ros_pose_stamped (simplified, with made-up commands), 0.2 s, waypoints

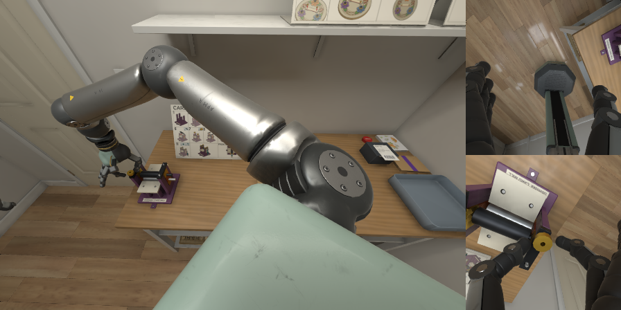R 665 -114 181, 1 3 -100, 39 92 3, 32, tips 0 -26 145, 23 93 136, 0 24 146, -23 97 134. L 594 193 373, 0 0 -100, 0 -100 0, 126, tips 0 76 145, 23 -74 147, 0 -74 147, -23 -74 147. Base. Head -54 48. Camera 103 -63 702, 39 -54 -75, -81 -59 0
right_pose: {position: {x: 0.6653, y: -0.1143, z: 0.1805}, orientation: {x: 0.202, y: 0.979, z: 0.015, w: 0.004}}
right_gripper: {position: 0.0323}
right_thumb: {thumb_x: 0.0000, thumb_y: -0.0261, thumb_z: 0.1448}
right_index: {index_x: 0.0230, index_y: 0.0933, index_z: 0.1363}
right_middle: {middle_x: 0.0000, middle_y: 0.0239, middle_z: 0.1465}
right_ring: {ring_x: -0.0230, ring_y: 0.0967, ring_z: 0.1343}
left_pose: {position: {x: 0.5944, y: 0.1925, z: 0.3725}, orientation: {x: -1.000, y: 0.000, z: 0.001, w: 0.000}}
left_gripper: {position: 0.1261}
left_thumb: {thumb_x: 0.0000, thumb_y: 0.0757, thumb_z: 0.1449}
left_index: {index_x: 0.0230, index_y: -0.0741, index_z: 0.1465}
left_middle: {middle_x: 0.0000, middle_y: -0.0741, middle_z: 0.1465}
left_ring: {ring_x: -0.0230, ring_y: -0.0741, ring_z: 0.1465}
base: {forward: 0.0000, left: 0.0000, turn_left: 0.000}
head: {pan: -0.938, tilt: 0.838}

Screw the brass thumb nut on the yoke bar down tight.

right_pose: {position: {x: 0.6649, y: -0.1138, z: 0.1807}, orientation: {x: -0.053, y: 0.998, z: 0.016, w: 0.000}}
right_gripper: {position: 0.0325}
right_thumb: {thumb_x: 0.0000, thumb_y: -0.0269, thumb_z: 0.1447}
right_index: {index_x: 0.0230, index_y: 0.1011, index_z: 0.1301}
right_middle: {middle_x: 0.0000, middle_y: 0.0248, middle_z: 0.1466}
right_ring: {ring_x: -0.0230, ring_y: 0.1017, ring_z: 0.1301}
left_pose: {position: {x: 0.5948, y: 0.1935, z: 0.3722}, orientation: {x: -1.000, y: 0.000, z: 0.000, w: 0.000}}
base: {forward: -0.0005, left: -0.0003, turn_left: -0.001}
